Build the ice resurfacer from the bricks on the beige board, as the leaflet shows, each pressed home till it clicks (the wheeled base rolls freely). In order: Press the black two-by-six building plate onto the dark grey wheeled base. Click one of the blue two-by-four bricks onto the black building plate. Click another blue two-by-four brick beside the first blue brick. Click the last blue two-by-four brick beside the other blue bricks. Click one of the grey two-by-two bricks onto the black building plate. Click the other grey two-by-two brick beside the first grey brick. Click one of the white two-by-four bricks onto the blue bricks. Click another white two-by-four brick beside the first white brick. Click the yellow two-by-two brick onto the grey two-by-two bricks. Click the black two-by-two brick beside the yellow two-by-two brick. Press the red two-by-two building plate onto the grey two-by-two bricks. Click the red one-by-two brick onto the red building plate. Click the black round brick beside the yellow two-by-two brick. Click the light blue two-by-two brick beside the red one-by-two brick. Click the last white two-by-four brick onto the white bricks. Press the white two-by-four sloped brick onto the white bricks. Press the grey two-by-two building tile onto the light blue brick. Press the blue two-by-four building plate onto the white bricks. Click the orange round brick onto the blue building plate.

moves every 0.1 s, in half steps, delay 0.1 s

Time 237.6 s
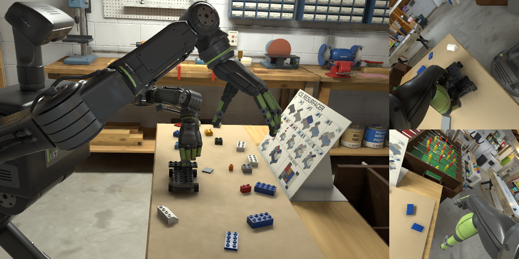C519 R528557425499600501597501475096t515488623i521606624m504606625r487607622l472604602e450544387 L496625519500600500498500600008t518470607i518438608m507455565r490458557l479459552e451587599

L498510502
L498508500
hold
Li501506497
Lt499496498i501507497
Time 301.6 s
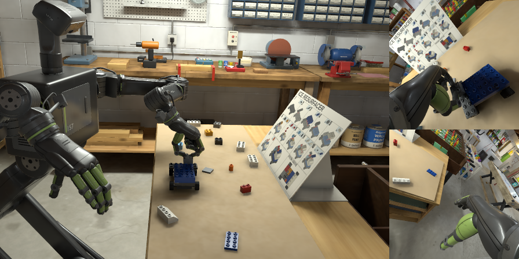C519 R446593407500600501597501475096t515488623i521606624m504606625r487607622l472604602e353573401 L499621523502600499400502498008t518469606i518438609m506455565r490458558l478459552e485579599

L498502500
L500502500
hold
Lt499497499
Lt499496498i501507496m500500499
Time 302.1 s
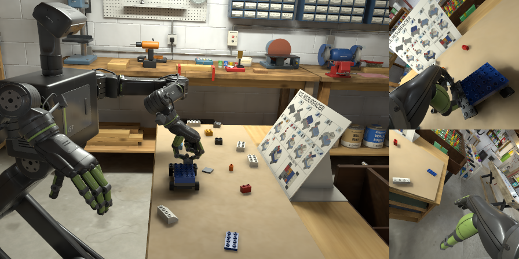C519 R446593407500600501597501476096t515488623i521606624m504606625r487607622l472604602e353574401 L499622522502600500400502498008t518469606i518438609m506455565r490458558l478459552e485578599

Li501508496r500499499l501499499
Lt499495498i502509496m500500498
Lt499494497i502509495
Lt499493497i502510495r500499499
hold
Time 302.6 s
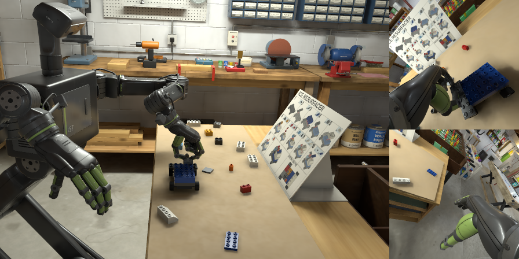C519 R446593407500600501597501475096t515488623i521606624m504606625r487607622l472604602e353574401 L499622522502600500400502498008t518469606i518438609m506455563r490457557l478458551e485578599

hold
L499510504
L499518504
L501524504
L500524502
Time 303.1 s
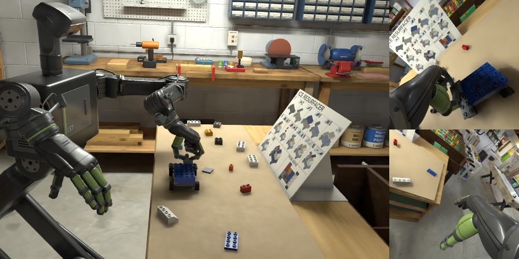C519 R446593407500600501597501475096t515488623i521606624m504606625r487607622l472604602e353574401 L499623522503600499400503498008t518469606i518438609m506455563r490457556l479458551e485578599

L501526504
L501522504t500493497
L501510504
L501498504
L501496504
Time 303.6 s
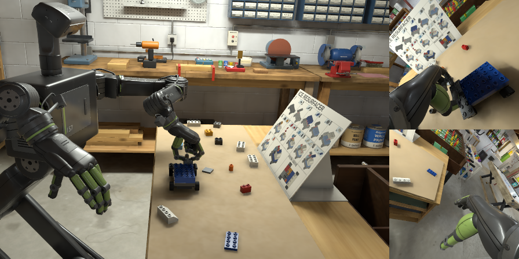C519 R446593407500600501597500475096t515488623i521606624m504606625r487607622l472604602e353574401 L499624522503600499400503498008t518469606i518438608m506455563r490457556l479458551e485579599

L500496502
Lt500493497i501509496
Lt500496498i501506497r500500499
Lt500497498i501505498r500501500
Lt500498498i501504498m500500501
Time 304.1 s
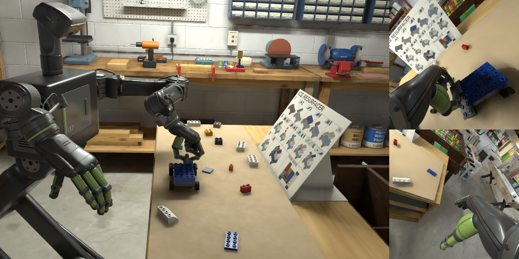C519 R446593407500600501597501476096t515488623i521606624m504606625r487607622l472604602e353574401 L499623523502600500400502498008t518470607i518438609m506455563r490457556l479458551e485578599

Lt500499499i500501499m500500501r500500501
L498496502t500501500i500499500m500500499r500499500
Lt500504500i500497500m500500499
Lt499506500i499495500
Lt499503500i499495500m500501504r500501502l500501501
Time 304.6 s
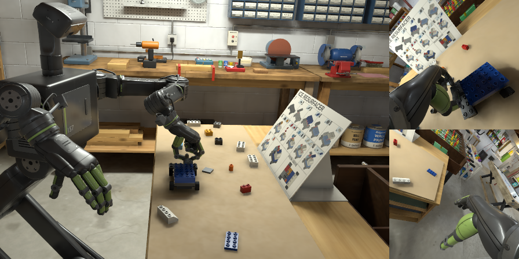C519 R446593407500600501597501475096t515488623i521606624m504606625r487607622l472604602e353574401 L499623523502600500400502498010t518471607i518437609m506455563r490457557l479458551e485578599

Lm500501506r500503504l501503503
Li500499499m500500507r500502504l500502505
L500496502m500500506r500503504l500501503
L500486502m500500505r500502503l500500502
L501474508m500500504r500501503l500500502
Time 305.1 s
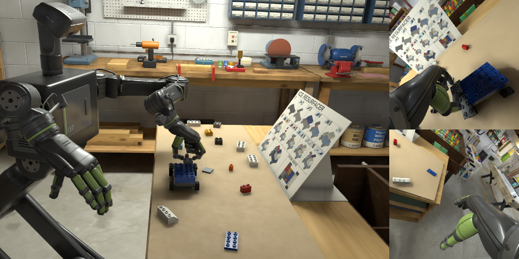C519 R446593407500600501597501475096t515488623i521606624m504606625r487607622l472604602e353574401 L499623523502600500400502498015t517474607i517433608m506456570r490459561l478461555e485578599

L506470529500502500500r500500502
L512472559500504500500r500500502
L520480592500506500500r500500502l501500502
L527486613498508502500r500499501
L529492623498508502500r500499501e430496626
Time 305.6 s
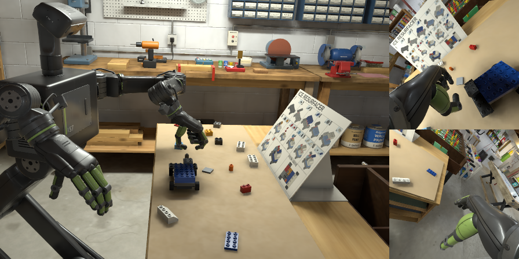C519 R446593407500600501597501475096t515488623i521606624m504606625r487607622l472604602e353574401 L502616534502600500400502501015t517474607i517432608m506456574r490461565l478461558e481576612

L529496623500508500500l500500501e419496618
L529500623500508500500e409500607
L531502623500508500500e404502594
L531504623500508500500
L531506623500508500500
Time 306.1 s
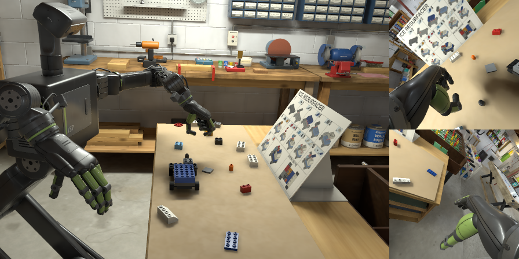C519 R446593407500600501597501475096t515488623i521606624m504606625r487607622l472604602e353574401 L510616567501600499400502509015t517474607i517432608m506456574r490460566l479461559e459576642

L531508623500508500500
L531506625500508500500
L531508623500508502500
L531510623502508500500
L530512621502510500500
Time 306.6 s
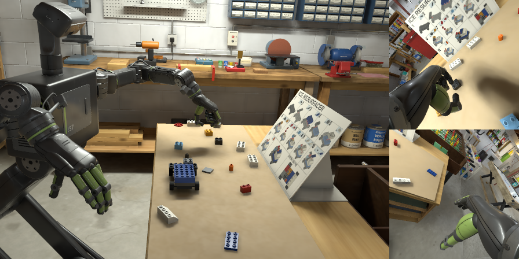C519 R446593407500600501597501475096t515488623i521606624m504606625r487607622l472604602e353574401 L519618600501600499401501516015t517474607i517432608m506456574r490460566l479461559e437575655

L532514621500510500500
L532516621500508500500
L530516621502508500500
L528518615502508500500
L526520607502508500500
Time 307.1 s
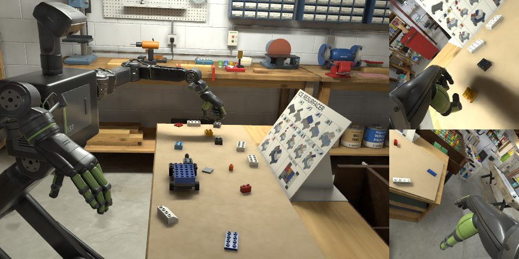C519 R446593407500600501597500475096t515488623i521606624m504606625r487607622l472604602e353574401 L527622632500600499403500524015t517474607i517432608m506456574r490460566l479461560e430574657

L524524590502506500500
L519524568502506500500
L512520543
L505516524
L501508508
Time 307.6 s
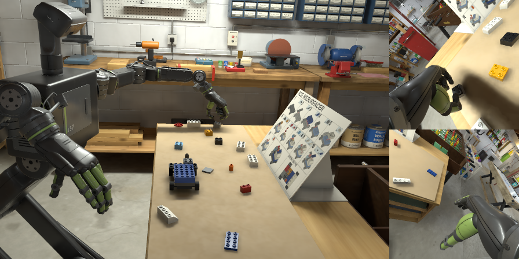C519 R446593407500600501597501475096t515488623i521606624m504606625r487607622l472604602e353574401 L533628654500600499404500529015t517474607i517432608m506456574r490460566l479461559e436576656

hold
hold
hold
hold
L501498496
hold
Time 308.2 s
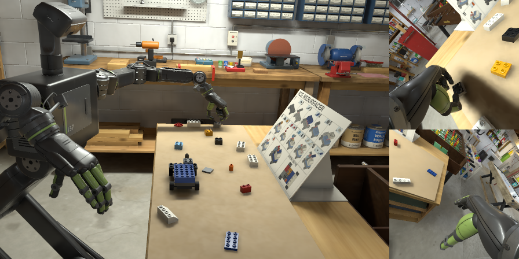C519 R446593407500600501597501475096t515488623i521606624m504606625r487607622l472604602e353574401 L533630655500600500404500529015t517474607i517432608m506456574r490460566l479461559e436576655

L501496496
hold
hold
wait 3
L502510498500504500500
L501520496500506500500
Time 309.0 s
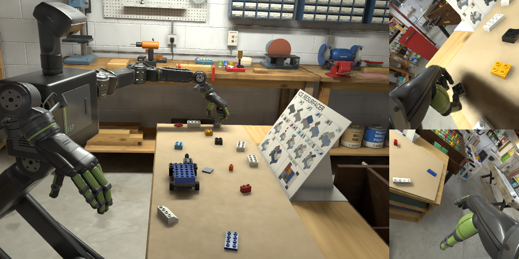C519 R446593407500600501597501475096t515488623i521606624m504606625r487607622l472604602e353574401 L533629655500600500404500529015t517474607i517432608m506456574r490460566l479461560e437576655

L502518498
L500510500500502500500
hold
hold
hold
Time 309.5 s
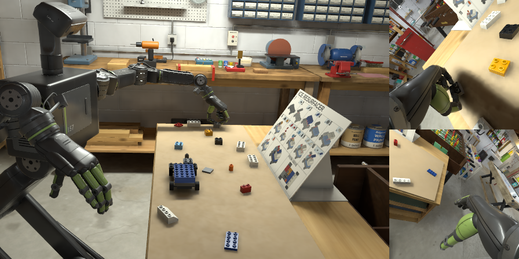C519 R446593407500600501597501475096t515488623i521606624m504606625r487607622l472604602e353574401 L534633654500600499405500532015t517474607i517432608m506456574r490460566l479461560e438577655

Lt501495500i501505500
hold
Li500505500
Lt499503500i500505500
Lt500502499i500501499
Lt500498498i501503498m500500498r500500498l500500499
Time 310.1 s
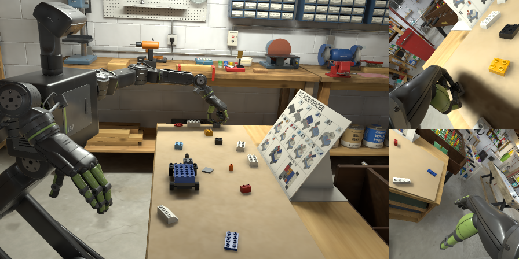C519 R446593407500600501597501475096t515488623i521606624m504606625r487607622l472604602e353574401 L534633654500600499405500532009t518470607i518438608m506456574r490460566l479461560e438577655

Lt501496498i501503498m500500497r500500497l501500497
Lt500496499m500500497
Li500504499m500500497r500500497l501499497
Lm500500497r500500497
Lt500497498i501505498m500500497l500500498
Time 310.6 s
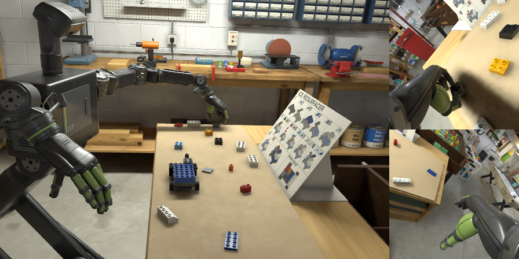C519 R446593407500600501597501475096t515488623i521606624m504606625r487607622l472604602e353574401 L534633654500600499405500532008t518470607i518438607m506456571r490460563l479461556e438577655

Lt500496498i501506498m500500497r500500497l500500498
Lt500495498m500500497l500500498
L500492498m500500497r500499497l500499498
L500478498t500494497i501507497m500500497l500499498
L500462498
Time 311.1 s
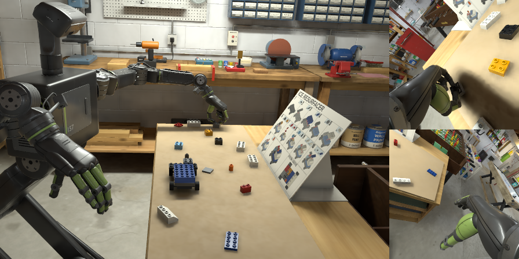C519 R446593407500600501597501475096t515488623i521606624m504606625r487607622l472604602e353574401 L534632654500600499405500532008t518470607i518438608m506456566r491460559l479460553e437577655

L499450494500502500500i501508496m500499498r499499499l500499498
L492452471500508500500t500493496
L482458440500514500500r499499499
L472468411502522500500r500499499
L467472391500528500500i502509496r500498499
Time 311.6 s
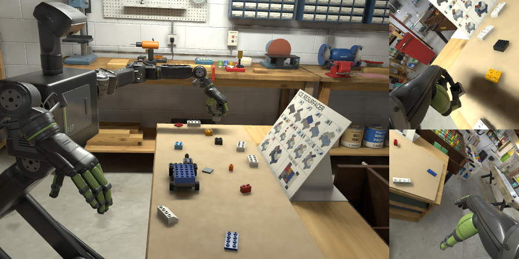C519 R446593407500600501597501475096t515488623i521606624m504606625r487607622l472604602e353574401 L532622648500600500407500537008t518470607i518438608m506455563r490458557l478458551e435575656

L464476384500530502500t500492496
L464478382498530502500
L464482380498530500500
L462486380498532500500i501510495
L462486382500532500500
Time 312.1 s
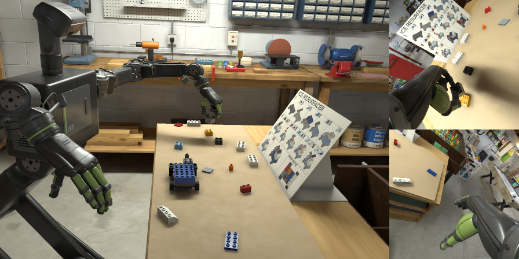C519 R446593407500600501597501475096t515488623i521606624m504606625r487607622l472604602e353574401 L522616618500600500421500561008t518470607i518438609m506455563r490457556l478458551e433575657

L464486380500532500500
L463488378498530500500
L463490378498530502500e548504481
L464490380498530502500e555502476
L464492382500530500500e559502470
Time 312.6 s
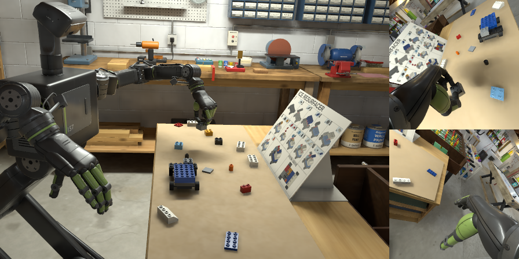C519 R446593407500600501597501475096t515488623i521606624m504606625r487607622l472604602e353573401 L511612585500600500441500581008t518470607i518438608m506455563r490457556l478458551e442576653

L462494382500532500500
L462494382498532500500
L464496382498530500500
L464498382500530500500
L464500384500530500500e571500430
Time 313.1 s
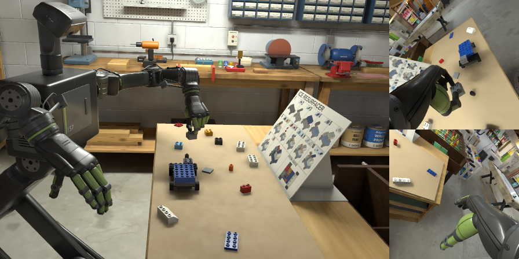C519 R446593407500600501597501475096t515488623i521606624m504606625r487607622l472604602e353574401 L501611553500600500467500594008t518470607i518438608m506455563r490457556l478458551e460577642

L465504390500528500500
L469506403498526500500
L473510421498522500500
L483512446498514500500
L488514469498508500500
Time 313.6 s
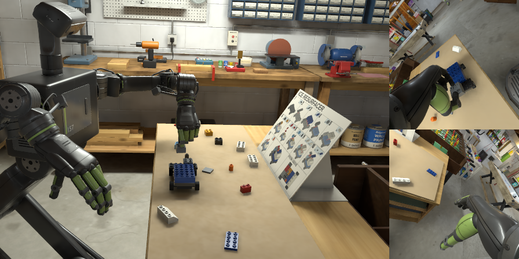C519 R446593407500600501597501475096t515488623i521606624m504606625r487607622l472604602e353574401 L493613525500600500491500600008t518470607i518438608m506455563r490457556l478458551e476579622

L494512487
hold
hold
hold
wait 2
L499498506
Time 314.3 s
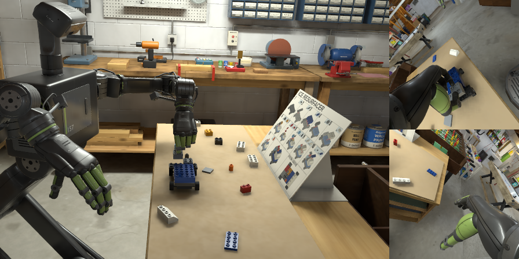C519 R446593407500600501597501475096t515488623i521606624m504606625r487607622l472604602e353574401 L491615521500600500495500600008t518470607i518438608m506455563r490457556l478458551e478580618

hold
L499500504
hold
hold
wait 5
L501510506498502500500
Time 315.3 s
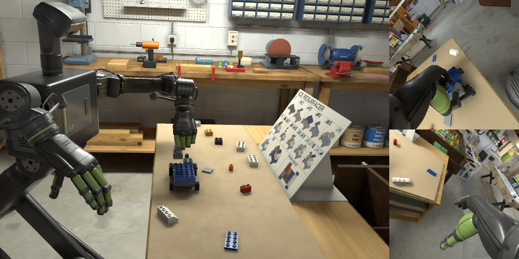C519 R446593407500600501597501475096t515488623i521606624m504606625r487607622l472604602e353574401 L491615521500600500495500600008t518470607i518438608m506455563r490457556l478458551e478580619

L501522506496504501500
L503524506496504503500
L503518504
L502514502
L502510498
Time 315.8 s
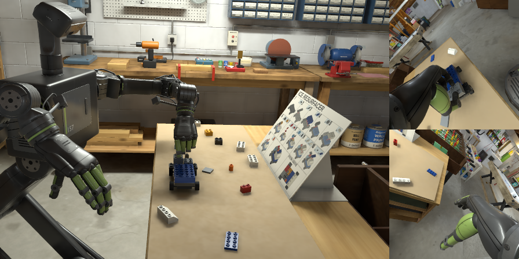C519 R446593407500600501597501475096t515488623i521606624m504606625r487607622l472604602e353574401 L491620522498600498497502600008t518470607i518438608m506455563r490457556l478458551e477583620

L502508498
L500508500
hold
hold
hold
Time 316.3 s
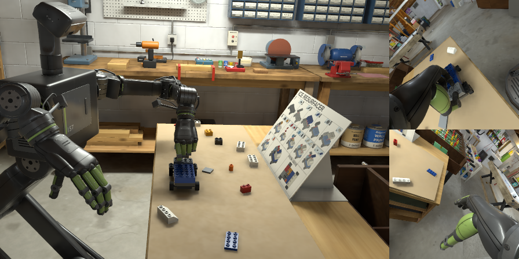C519 R446593407500600501597501475096t515488623i521606624m504606625r487607622l472604602e353574401 L492622521499600498497502600008t518470607i518438608m506455563r490457556l478458551e477584619

hold
hold
L499510504
L499518504e498500502
L499524504t499493497i502510494
L501526504
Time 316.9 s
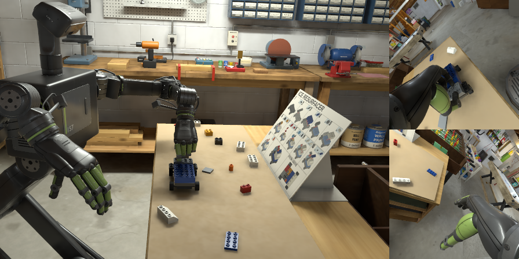C519 R446593407500600501597501475096t515488623i521606624m504606625r487607622l472604602e353574401 L492623521499600497497503600008t518470607i518438608m506455563r490457556l478458551e477584620

hold
Lt501492497i502510497
L499508504
L499496504
L498494502
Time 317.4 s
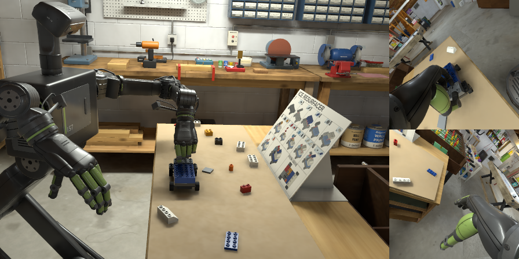C519 R446593407500600501597500475096t515488623i521606624m504606625r487607622l472604602e353574401 L492623521499600497497503600008t518469606i518438607m506455563r490457556l478458551e477584620

L498496502
hold
hold
hold
hold
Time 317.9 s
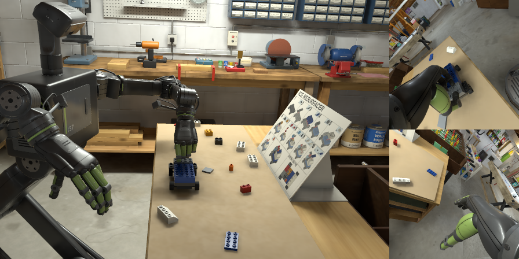C519 R446593407500600501597501475096t515488623i521606624m504606625r487607622l472604602e353574401 L492623521499600498497502600008t518470607i518438608m506455563r490457556l478458551e477584620

Lt500495498i501505498
L498496502t500499500i500501500
Lt500502500i500498500
Lt500504500i500496500
L500498502t500505501i500495500
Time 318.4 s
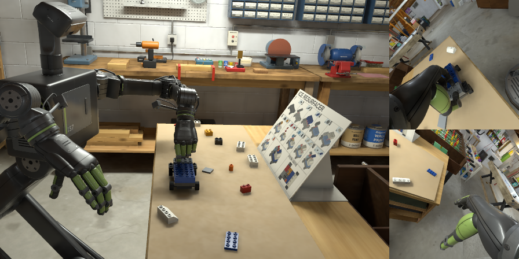C519 R446593407500600501597501475096t515488623i521606624m504606625r487607622l472604602e353574401 L492623521499600498497502600009t518470607i518438609m506455563r490457556l478458551e477584620

Lt499502500i499496500m500501505r500500503l500501501
Li499498499m500502507r500502506l500502505
Lt499499499m500502508r500501504l500502504
L500492502m500500506r500502505l501501506
L500480502m500499504r500501504
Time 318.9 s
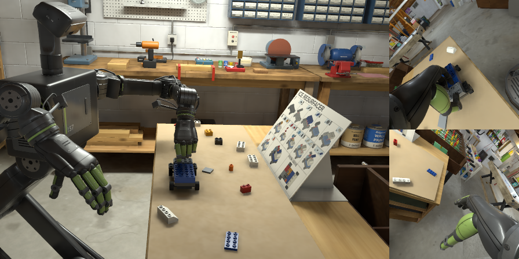C519 R446593407500600501597501475096t515488623i521606624m504606625r487607622l472604602e353574401 L492623521499600498497502600014t517474607i517433608m506457570r490458561l478460554e477584620

L508470511500494498500r500502503l501500504
L524468529500484498500r500500502l500500502
L543472553500472500500m500500501r500500502
L564482574500458500500
L576492587500452500500
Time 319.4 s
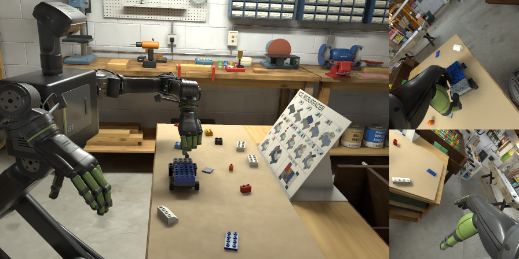C519 R446593407500600501597501475096t515488623i521606624m504606625r487607622l472604602e353574401 L497616527499600498486502599014t517473607i517433608m506456574r490459565l479461559e475581624

L581498592500448500500
L581502592502448500500e469488538
L581506592502448500500e472490532
L581508590502448500500e477494525
L581514590502450500500
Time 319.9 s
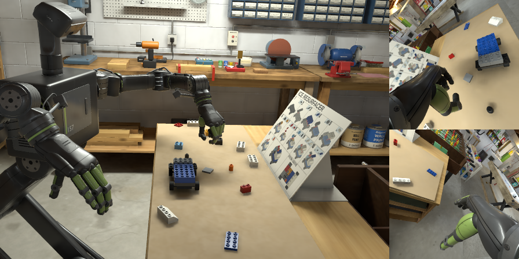C519 R446593407500600501597501475096t515488623i521606624m504606625r487607622l472604602e353574401 L519616550500600498442501581014t517473607i517433608m506456574r490459566l478461559e466579636

L581516590502450500500
L581518592502448500500
L578520586502450500500
L576524583502452498500
L566526572502458498500
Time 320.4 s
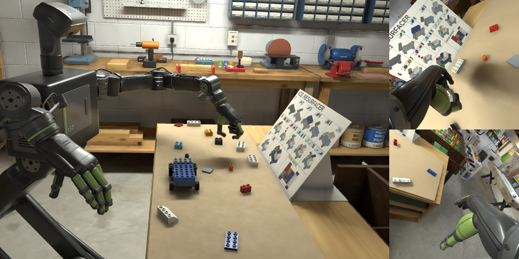C519 R446593407500600501597501475096t515488623i521606624m504606625r487607622l472604602e353574401 L541621575500600499411500546014t517473607i517433608m506456574r490459566l478461559e463579638

L550528558502468500500
L536526540502478500500e509500491
L519520522500486498500
L509512509500494498500
hold
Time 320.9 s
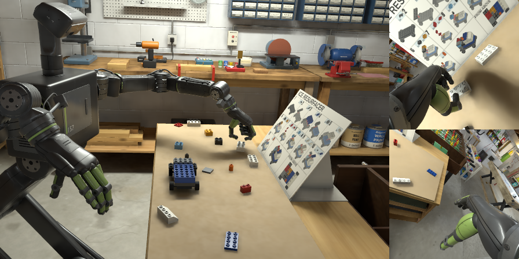C519 R446593407500600501597501475096t515488623i521606624m504606625r487607622l472604602e353574401 L553628588500600500402500520014t517473607i517433608m506456574r490459566l478461559e465581636

hold
hold
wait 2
L498498498
hold
hold
